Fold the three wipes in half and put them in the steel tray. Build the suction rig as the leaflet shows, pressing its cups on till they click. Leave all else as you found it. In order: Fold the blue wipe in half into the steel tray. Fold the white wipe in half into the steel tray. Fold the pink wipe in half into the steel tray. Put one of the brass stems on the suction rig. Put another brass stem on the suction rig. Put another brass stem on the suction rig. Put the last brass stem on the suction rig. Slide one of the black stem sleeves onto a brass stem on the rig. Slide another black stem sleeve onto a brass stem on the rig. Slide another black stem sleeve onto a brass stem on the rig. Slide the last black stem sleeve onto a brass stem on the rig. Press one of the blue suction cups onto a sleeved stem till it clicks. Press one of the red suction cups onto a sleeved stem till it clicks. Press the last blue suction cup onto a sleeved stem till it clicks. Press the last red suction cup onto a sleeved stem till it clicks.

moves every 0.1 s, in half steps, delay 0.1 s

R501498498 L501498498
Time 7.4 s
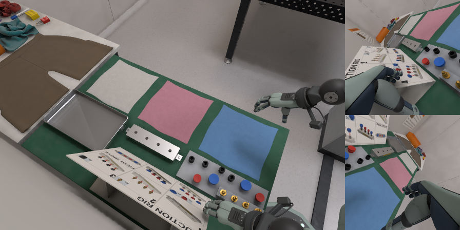C558 R582649347499600500413499550081t513490603i518589604m503590605r489590602e666596354 L536660268501600500587499451081t513510603i518411604m503411605r489410602e588569207

B500498500
B500491500
L501500498 B501483500
B502474500
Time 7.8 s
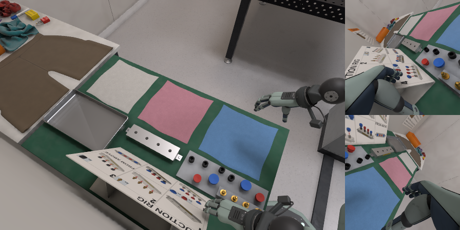C558 R583649348500600501413499550081t513490603i518589604m503590605r489590602e667596356 L537660269501600500587499451081t513510603i518411604m503411605r489410602e589569209

B502466500
B502458500
R504500501 B502452500
B503447501
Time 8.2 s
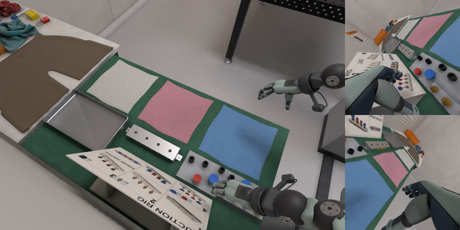C558 R589649360500600500413499550081t513490603i518589604m503590605r489590602e673596368 L542660282501600500587499451081t513510603i518411604m503411605r489410602e595569221

B503443501
B503439500
B503436500
B503436500
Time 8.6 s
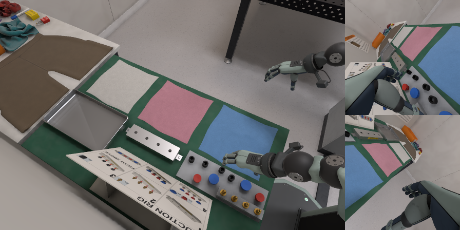C558 R602649386500600500413499550081t513490603i518589604m503590605r489590602e684596390 L555660307501600500587499451081t513510603i518411604m503411605r489410602e606569243

B503436500
B503437500
B503439501
B503443501
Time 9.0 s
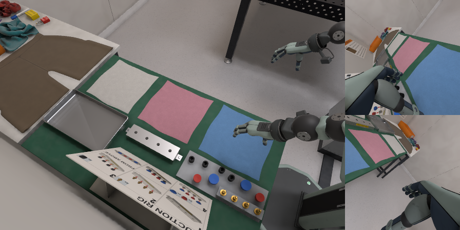C558 R614649411499600500413499549081t513490603i518589604m503590605r489590602e697596415 L568660332501600500587499451081t513510603i518411604m503411605r489410602e618569268

B503448500
B502454500
B502461500
B502468500
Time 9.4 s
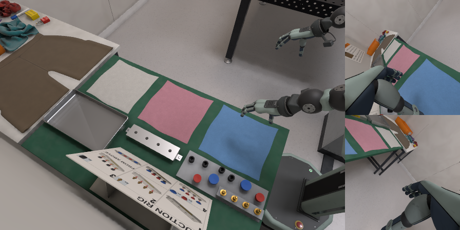C558 R624649430499600500413499549081t513490603i518589604m503590605r489590602e707596436 L578660352501600499587499451081t513510603i518411604m503411605r489410602e629569289

B501476500
B500484500
B500492500
hold
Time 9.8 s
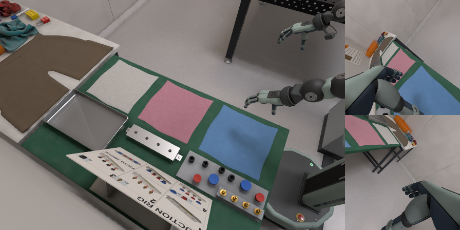C558 R629649439499600500413499549081t513490603i518589604m503590605r489590602e712596446 L582660360501600500587499451081t513510603i518411604m503411605r489410602e634569298

hold
hold
hold
hold
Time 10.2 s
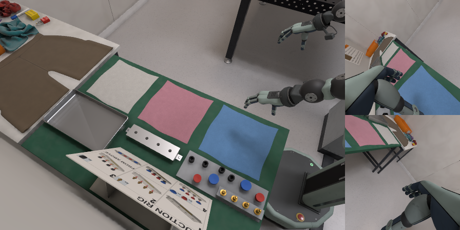C558 R628649438500600500413499549081t513490603i518589604m503590605r489590602e712596446 L582660359501600500587499451081t513510603i518411604m503411605r489410602e634569299

hold
hold
hold
B500499501
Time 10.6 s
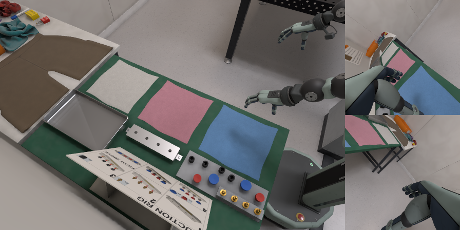C558 R628649439499600500413499549081t513490603i518589604m503590605r489590602e712596446 L582660360501600500587499451081t513510603i518411604m503411605r489410602e634569299

B500497505
B500494511
B500489519
B500485525
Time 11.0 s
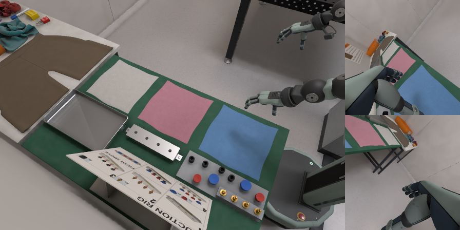C558 R627649438499600500412499547081t513490603i518589604m503590605r489590602e711596448 L582660358501600500588499453081t513510603i518411604m503411605r489410602e635569299

B501481532
B501478538
B501474544
B501471550
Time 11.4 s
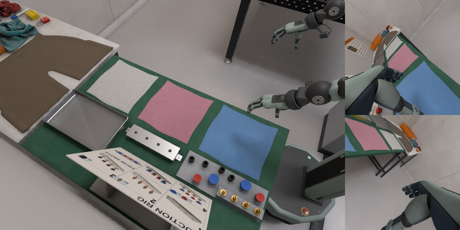C558 R620649439499600500407499538081t513490603i518589604m503590605r489590602e704596456 L584660355501600500593499462081t513510603i518411604m503411605r489410602e642569301

B502468555
B502464560
B502462565
B503459570
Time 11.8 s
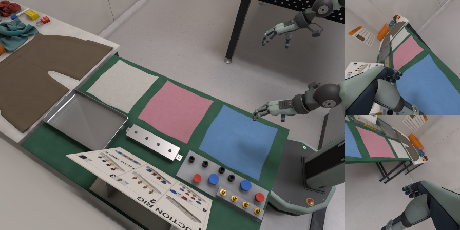C558 R609649437499600500402499522081t513490603i518589604m503590605r489590602e689596468 L588660348501600500598499479081t513510603i518411604m503411605r489410602e654569305

B503457573
B503455576
B503455578
B503453580
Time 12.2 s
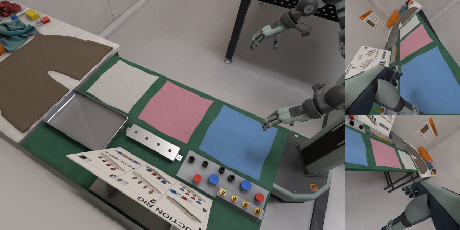C558 R595649433499600500400499499081t513490603i518589604m503590605r489590602e667596480 L594660342501600500600499501081t513510603i518411604m503411605r489410602e668569314

B504452583
B504450585
B504450585
B504451584
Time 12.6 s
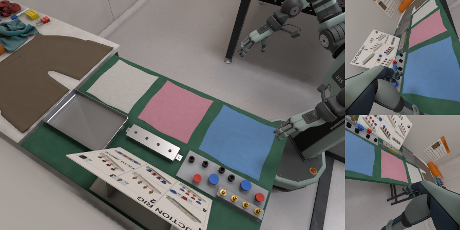C558 R581649424499600500403499474081t513490603i518589604m503590605r489590602e639596488 L603660335501600501596499526081t513510603i518411604m503411605r489410602e681569327

B504452583
B503452582
B503452582
B504454579
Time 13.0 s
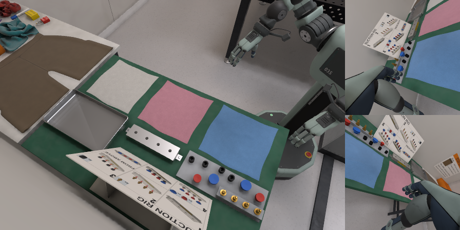C558 R570649412500600500413499451081t513490603i518589604m503590605r489590602e609596489 L614660332501600501587499550081t513510603i518411604m503411605r489410602e691569343

B503456574
B503458571
B503460568
B502463563
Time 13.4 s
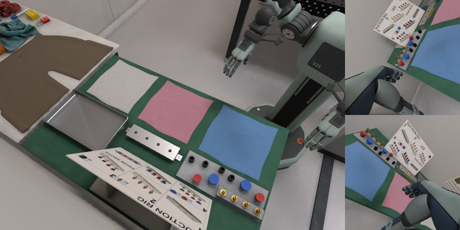C558 R562649400500600500426499432081t513490603i518589604m503590605r489590602e583596483 L623660331501600501573499568081t513510603i518411604m503411605r489410602e696569360

B501466559
B502469555
B502472548
B501475542
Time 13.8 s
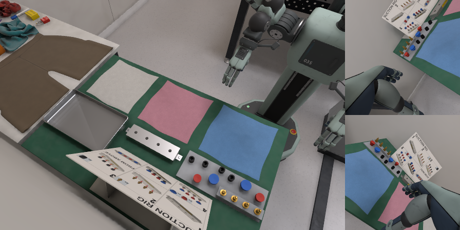C558 R558649389500600499439499421081t513490603i518589604m503590605r489590602e564596474 L630660332500600501561499580081t513510603i518411604m503411605r489410602e697569374

B500479536
B500483530
B500486523
B500490517
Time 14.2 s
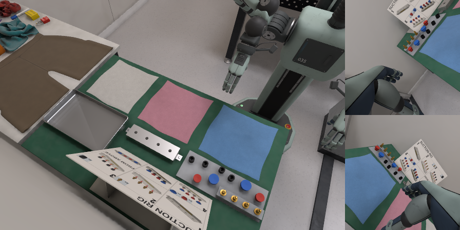C558 R557649382500600499448499415081t513490603i518589604m503590605r489590602e553596466 L634660333500600501552499585081t513510603i518411604m503411605r489410602e697569382

B500494510
B501496503
B505489500
B510476499
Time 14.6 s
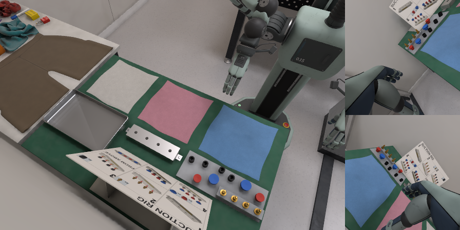C558 R557649380500600499450499413081t513490603i518589604m503590605r489590602e550596464 L635660333500600501550499587081t513510603i518411604m503411605r489410602e696569385

B515462500
B519453500
B520450499
B519453499
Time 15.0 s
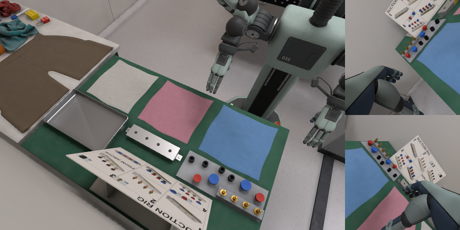C558 R538649383500600499450499414081t513490603i518589604m503590605r489590602e534596466 L616660336500600501550499587081t513510603i518411604m503411605r489410602e680569387

B515463500
B509476500
hold
hold
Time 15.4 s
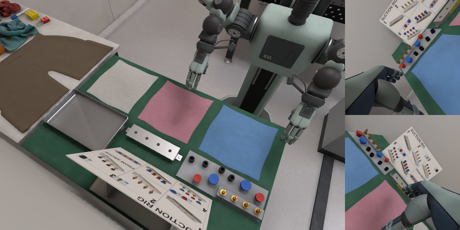C558 R522649386500600499450500414081t513490603i518589604m503590605r489590602e516596469 L600660338501600501550499587081t513510603i518411604m503411605r489410602e663569390

hold
hold
hold
hold
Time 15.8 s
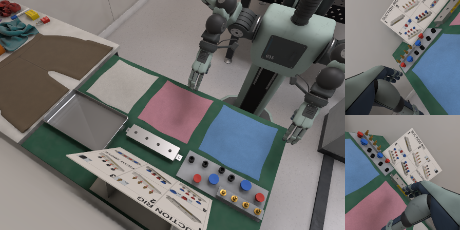C558 R524649385499600499450499414081t513490603i518589604m503590605r489590602e516596469 L602660338500600501550499587081t513510603i518411604m503411605r489410602e663569390

hold
hold
hold
hold
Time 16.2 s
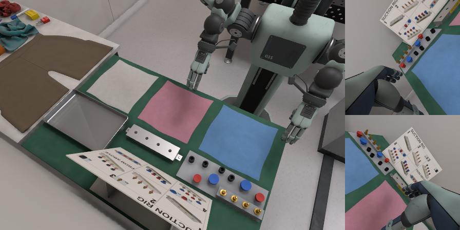C558 R523649385500600499450499414081t513490603i518589604m503590605r489590602e516596469 L602660338500600501550499587081t513510603i518411604m503411605r489410602e663569390

R513506487t500502501i500498501m500498500r500498500 L494500498t500498501i500502501m500502500r500502500
R526512471t500505501i500495501m500495500r500495500 L489502495t500496501i500505501m500505500r500505500
R537522455t500504501 L482506491t500496501r500505500
R545530446t500504501i500495500m500495500r500495500 L479510489t500496501i500505500m500505500r500505500
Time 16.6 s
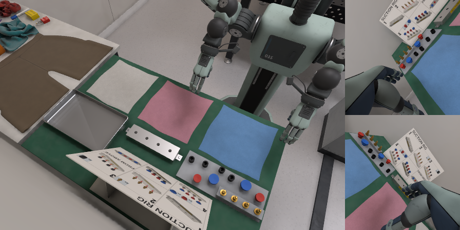C558 R527651381500600499450499414081t513493604i518585605m503587605r490587602e517594466 L600660338500600501550499587081t513508604i518415605m503413605r490413602e661569389

R548534445t500505500i500495500m500495500r500495500 L478516490t500494500i500505500m500505500r500505500
R544538447t500505500m500495500r500495500 L479520491499500502500t500496500i500502500m500501500r500505500
R540540454t500511501i500495501m500497500r500497500 L481524492t500489501i500505501m500503500
R538544460501498498500t500499500i500499500m500499500r500499500 L483528493t499500500i500501500r500501500
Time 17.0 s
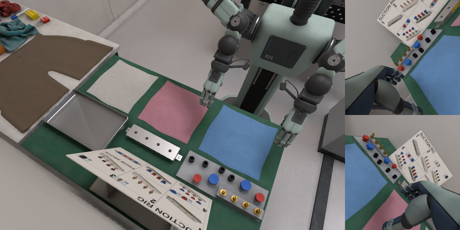C558 R536659369499600500450499414069t513499605i518580605m503581605r490581602e522590450 L595664335500600501550499587071t513502605i518419605m503418605r490419602e655571386

R535546465t500499500m500499500 L483532496t500495500i500503500
R532550469e509518439 L485536497t500486500i500508500m500504500
R526550474i500501500 L489538498t500502500i500499500m500501500
R523552479 L493540500
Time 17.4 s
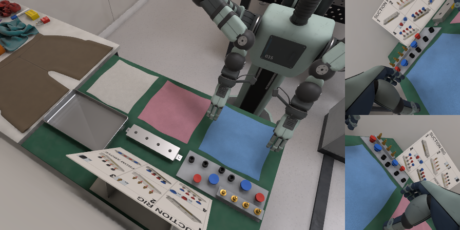C558 R543670361500600501450500413068t513499605i518579605m503580605r490580602e525592437 L591672334500600501550499587057t513492605i518425606m503421605r490420602e649574382

R520554487 L496544502
R520556492 L497548505
R515556495 L498552503
R509552497 L499552502
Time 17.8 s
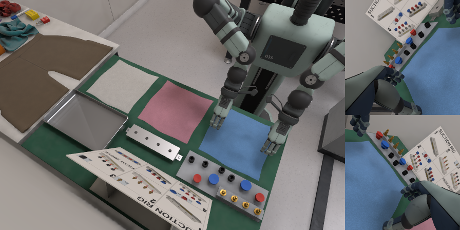C558 R547682358500600500450500413069t513499605i518580606m503580605r490580602e527597427 L589682334500600501550500587067t512501605i518421606m503421605r490420602e642578377

R507540497 L499542502t500500499
R506528499 L501530503
R503512502 L501514503
hold
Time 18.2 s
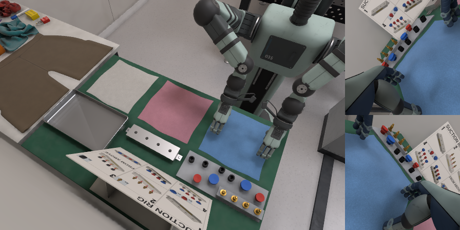C558 R548690358500600500450500413069t513499605i518580606m503580605r490580602e528601421 L589691334500600501550499587067t512501604i518421606m503421605r490420602e637583373

L502498501
R502500501
hold
hold
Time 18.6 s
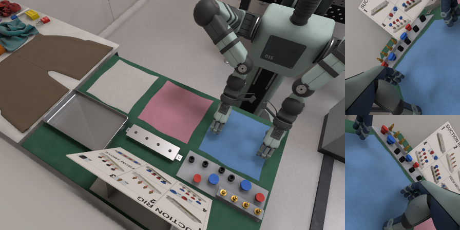C558 R548691358500600500450500413069t513499605i518580606m503580605r490580602e528601421 L589691334500600501550500587067t512501604i518421606m503421605r490420602e636584373

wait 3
R500500500 L502500501
R498506496 L499506502
R494510494 L497510501
R494510494 L497510501
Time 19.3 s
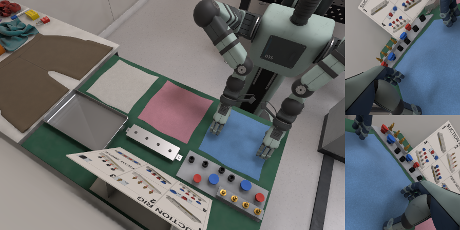C558 R548692357500600500450500413069t513499605i518580606m503580605r490580602e528602421 L589692334500600501550500587068t512501604i518421606m503421605r490420602e636584373

R497508498 L497508501
R500506500 L499506502
R502504501 L502506501
R502506501 L503506502
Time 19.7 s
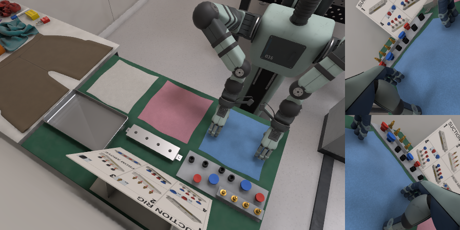C558 R546694356500600500450500413069t513499605i518580606m503580605r490580602e527604420 L588693334500600501550500587068t512501604i518421606m503421605r490420602e634586372

R502506501 L502506501
R502504501 L502506501
R502504501 L502504501
R503506502 L501504503
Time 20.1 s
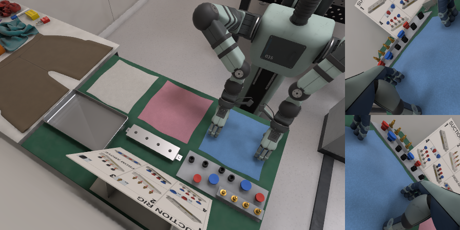C558 R546695356500600500450500413068t513499605i518580606m503579605r490580602e527604419 L588695334500600501550500587068t512501604i518421606m503421605r490420602e634587371

L502506501
R502504501501500498500 L500506500
R502506501 L502506501
L502506501500500500500
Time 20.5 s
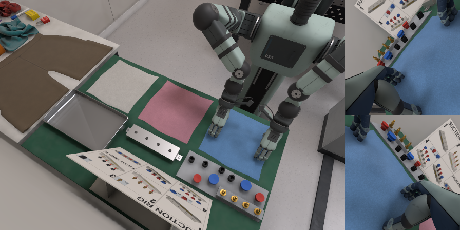C558 R547695356500600499450499413068t513499605i518580606m503579605r490580602e527604419 L588696334500600500550500587067t512501604i518421606m503421605r490420602e633587371

Lm500499501
L502506501
Rm501501501 Lt501500501m500498501
hold
Ri500500499
Rt500501499 Lm500497500
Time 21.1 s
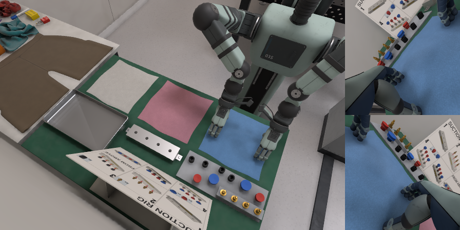C558 R547695356499600499450499413068t513499605i518579605m503579605r490580602e527605419 L588696334500600499550501587067t512501605i518421606m503422605r490420602e633587371

Lt501500500
Rm501501501
Rt500503500i500495501m500496501r500497500 Lt501499500i500502500m500503500r500504500
R503504502500500500500t500506501i500492501m500495501r500495500 Lt500497500i500504500m500505500r500505500
Rt500507501 Lt500496500r500505500
Rt500506500i500495500m500495500r500495500 Li500504500m500505500r500505500
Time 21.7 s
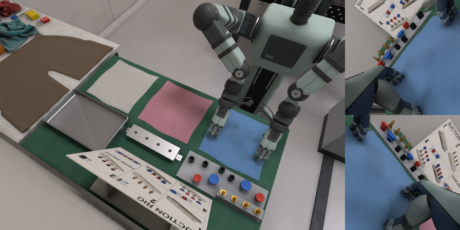C558 R547695356499600498450498413063t513502604i518576605m503579605r490578602e527605419 L588696334500600500550500587067t512502605i518422606m503422605r490422602e633587371

Ri500496500r500495500 Li500504500m500505500r500505500
Rt500505500i500496500r500495500 L503504502t500494500i500504500r500505500
Rt500505500i500495500m501500500r500495500 Li500504500r500505500
R502506504t500506500r500495500 Li500504500m500505500r500505500
